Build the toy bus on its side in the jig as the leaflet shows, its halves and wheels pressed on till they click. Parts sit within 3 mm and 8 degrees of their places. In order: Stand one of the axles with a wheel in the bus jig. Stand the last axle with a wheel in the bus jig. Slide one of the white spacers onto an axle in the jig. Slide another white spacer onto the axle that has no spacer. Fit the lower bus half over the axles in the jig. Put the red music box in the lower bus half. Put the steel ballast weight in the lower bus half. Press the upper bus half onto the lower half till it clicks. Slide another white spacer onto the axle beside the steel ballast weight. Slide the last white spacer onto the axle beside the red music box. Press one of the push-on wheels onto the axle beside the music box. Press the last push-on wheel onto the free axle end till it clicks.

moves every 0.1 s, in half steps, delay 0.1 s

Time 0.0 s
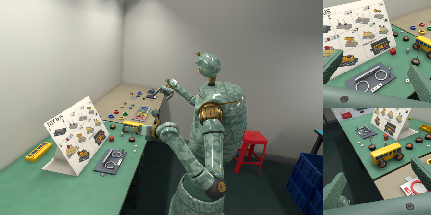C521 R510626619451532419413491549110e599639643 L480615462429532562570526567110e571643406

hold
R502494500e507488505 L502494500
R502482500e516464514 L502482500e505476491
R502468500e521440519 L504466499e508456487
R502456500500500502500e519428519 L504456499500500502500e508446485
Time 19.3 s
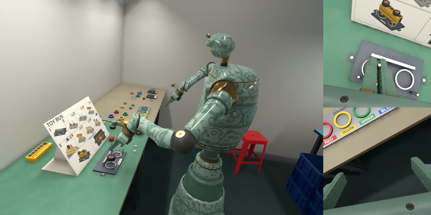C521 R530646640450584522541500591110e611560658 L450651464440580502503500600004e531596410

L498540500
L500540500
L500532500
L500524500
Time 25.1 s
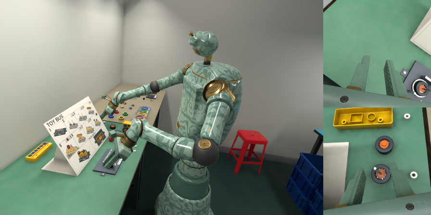C521 R405663568440580494491501600040e498602609 L456642422443580484471499596026e547592391

hold
hold
R500500500500500500460
hold
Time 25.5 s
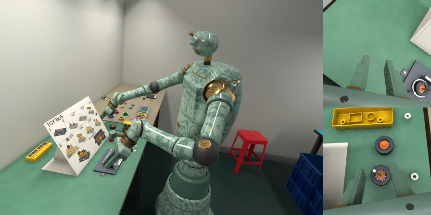C521 R405663568440580494492501600023e498602609 L456642422443580484471499596026e547592391

hold
hold
R502498500
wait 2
R504478497
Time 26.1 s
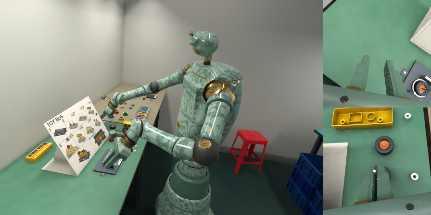C521 R405663568440580494491501600004e498602609 L456642422443580484471499596026e547592391

R513460492500496500500
R539462477500490500500
R568474460500486500500
R583482450500482500500
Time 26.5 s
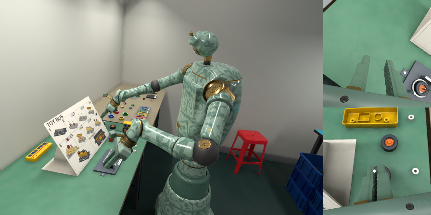C521 R413656563440579490485501599004e501601615 L456642422443580484471499596026e547592391

R588486445500480500500
R587488439500478498500
R584488430498478498500
R573486421498478498500
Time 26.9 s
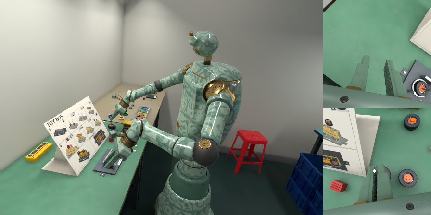C521 R432653550442579481470501595004e506602620 L456642422443580484471499596026e547592391

R564488411500476500500
R556488406500476500500
R553486406500476498500
R551486404500476498500
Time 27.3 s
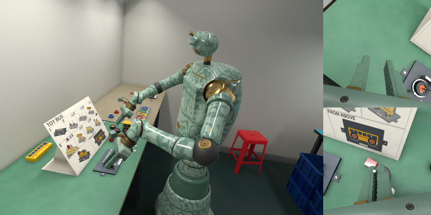C521 R446650530447580471453501588004e503605613 L456642422443580484471499596026e547592391

R545484401500476500500
R529486399498478500500
R518488395498480500500e476510424
R508486392500480500500e477506416
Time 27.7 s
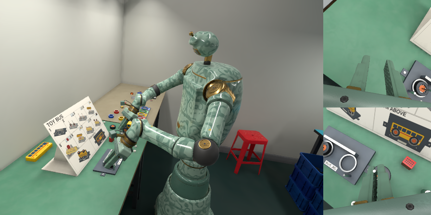C521 R453647507453580462439501579004e498608599 L456642422443580484471499596026e547592391

R503486396500480500500
R502492407498482500500
R502502424498484500500
R502514456
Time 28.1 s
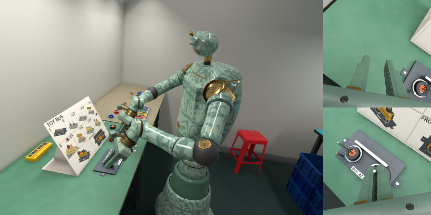C521 R454646486459580456428501569004e494607582 L456642422443580484471499596026e547592391

R502522484
R500516498
R500506502500498500500
hold
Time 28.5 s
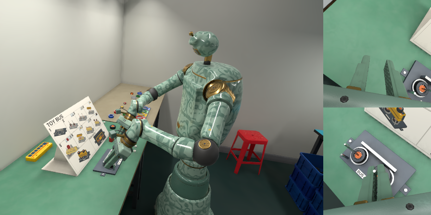C521 R454649484459580455427501568004e494608580 L456642422443580484471499596026e547592391

hold
R502514502
R501532504
R501538504
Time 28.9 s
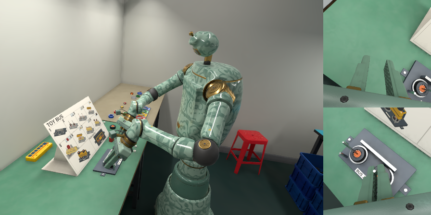C521 R454653485460580455427501568004e495609580 L456642422443580484471499596026e547592391

R502536502
R502530500
R502522500
R502510500
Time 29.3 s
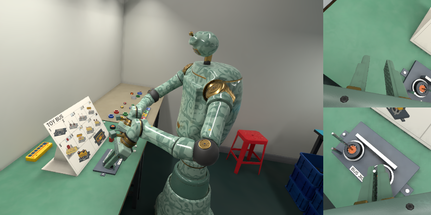C521 R454659485460580455427501568004e497611579 L456642422443580484471499596026e547592391

R500502502
hold
hold
R500498500500500502522
hold
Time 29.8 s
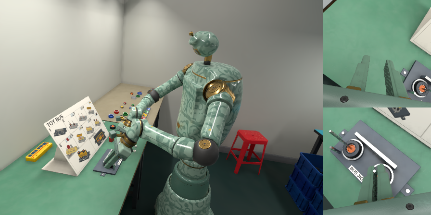C521 R454660485460580455427501568004e497611579 L456642422443580484471499596026e547592391

hold
hold
R502498502
R509482507
R514464514
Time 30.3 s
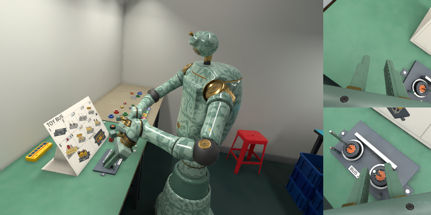C521 R454659485459579455427501568026e497611581 L456642422443580484471499596026e547592391

R518444518
R516428520500502498505
R497418520500504500500e484476516
R475420523500508500513
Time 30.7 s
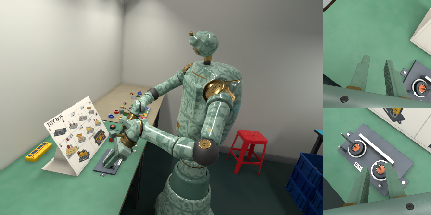C521 R457646489459579455428501569031e494607586 L456642422443580484471499596026e547592391

R449434532500512500500
R430448543500516502510
R421454548500520502500
R421456550500520502510
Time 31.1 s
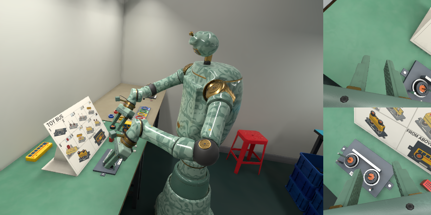C521 R445632497454579460435501576050e490600589 L456642422443580484471499596026e547592391

R423456549498520502500
R423454549498520502510
R423456551500520502500
R423456551500518502510
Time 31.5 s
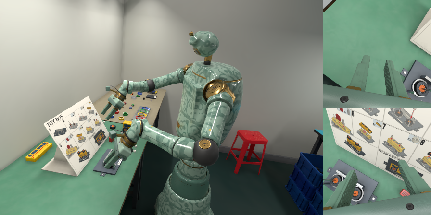C521 R427623508447578467448501585070e487593591 L456642422443580484471499596026e547592391

R423456549500518502500
R423456549500520502510
R425456549500520502500
R425456549500520502510
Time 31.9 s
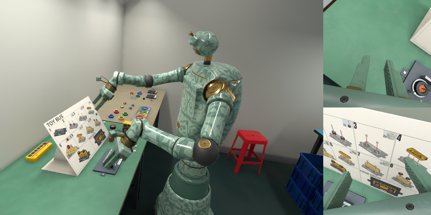C521 R409613519442578475461501592090e483585590 L456642422443580484471499596026e547592391

R425456549499520504500
R427456547499518504507
R434460544500516502500
R445466535500514502503
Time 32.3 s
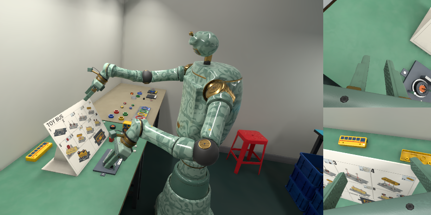C521 R392604529438577483474501597107e480576584 L456642422443580484471499596026e547592391

R460476525502512502500
R476484517502508502500
R489492509
R498498504
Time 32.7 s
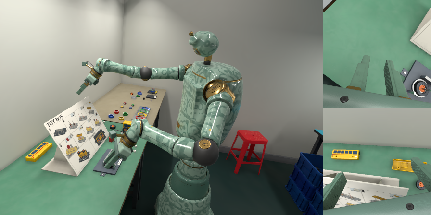C521 R384599534437577488481500598110e479571580 L456642422443580484471499596026e547592391

hold
hold
hold
hold
L507502521500506500500
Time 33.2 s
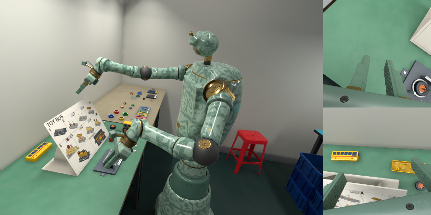C521 R384599535437576488481500598110e479571580 L456642422443580484471499596026e547592391

L514508544500514500500
L522514565500522498500
L528516582500528498500
L532520595500532498500
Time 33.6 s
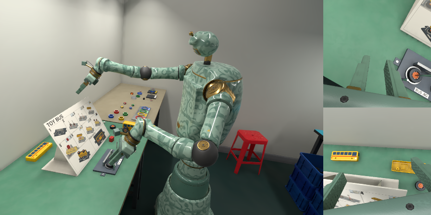C521 R384599535437576488481500598110e479571580 L460645436442581493487499599026e547594392

L534520599500534498505
L535520601500534498500
L535520601500534498505
L536520599500534498500
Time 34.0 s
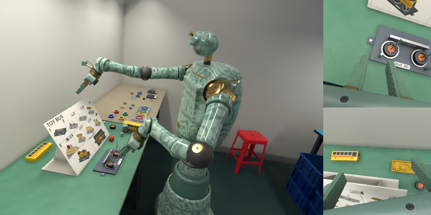C521 R384599535437576488481500598110e479571580 L468649458443582508513499599035e544600397

L536520599500534498504
L535520601500536498500
L536520599500534498500
L536520597500534498500
